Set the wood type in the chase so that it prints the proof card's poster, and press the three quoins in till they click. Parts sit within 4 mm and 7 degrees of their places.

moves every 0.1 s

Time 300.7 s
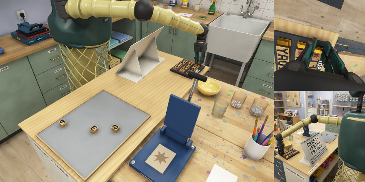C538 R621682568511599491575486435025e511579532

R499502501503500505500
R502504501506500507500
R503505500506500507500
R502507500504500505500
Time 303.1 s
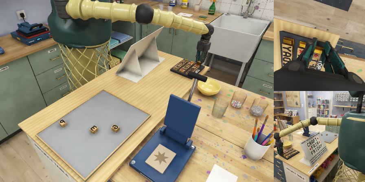C538 R623680569500600500576500435025e512586536

R498501499497500496500
R496502497494500493500
R496501498493500492500
R497501501494500493500
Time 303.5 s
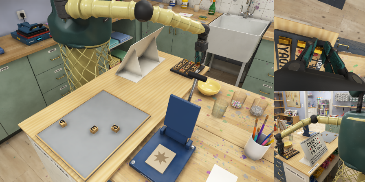C538 R621681568510599492575487435025e511581533

R499502502
R500502501
R498502501500500500500
R497501502500500500500
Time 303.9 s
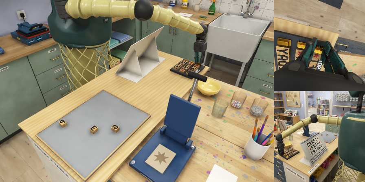C538 R621682569512599490575484436025e511579532

R498500502503500503500
R501501501506500506500
R503504500506501507500
R503505500505501506500
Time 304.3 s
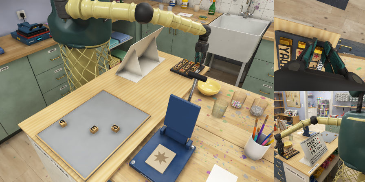C538 R622682568505600496575494435025e512584534

R502506501504500505500
R501504501
R500504500
R500504500501500500500
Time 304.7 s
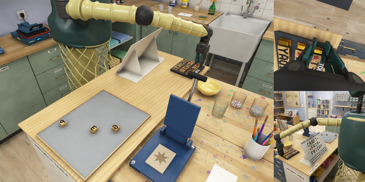C538 R622684568500600500576500435025e512588536

R500504500
R500503501500500500500
R500501501
R500500501
hold
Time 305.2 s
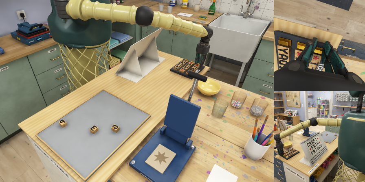C538 R622685568500600500576500435025e512589536

hold
R500499501500500500514
R500499501500500500506
R500498501
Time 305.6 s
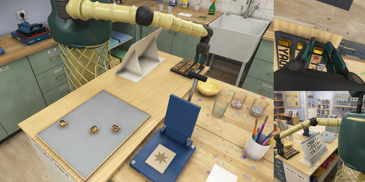C538 R622684568500600500576500435031e512589536

R500496500
R500490499
R500482499500500500540
R500470500500500500540
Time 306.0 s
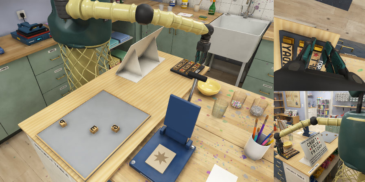C538 R622678568500600500576500435037e512586535

R499461501500500500540
R500452500500500500540e498468497
R500449500500500500540
R500451500
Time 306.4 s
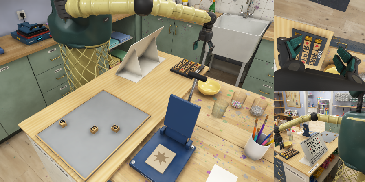C538 R622660568501600500576499435103e511573533

R499459500
R500470500
R500479501
R500489501
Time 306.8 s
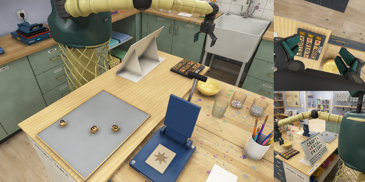C538 R622645568501600500576499435111e509565532

R500494500
hold
hold
hold
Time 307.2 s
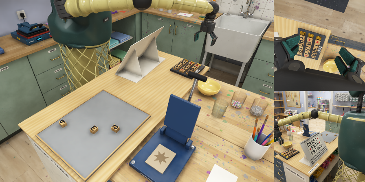C538 R622644568500600500576500435111e509564532

hold
hold
hold
hold
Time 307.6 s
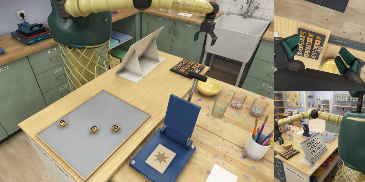C538 R622644568500600500576500435111e509564532

hold
hold
hold
hold
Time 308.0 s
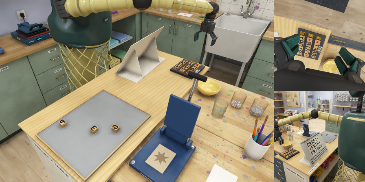C538 R622644568500600500576500435111e509564532

done
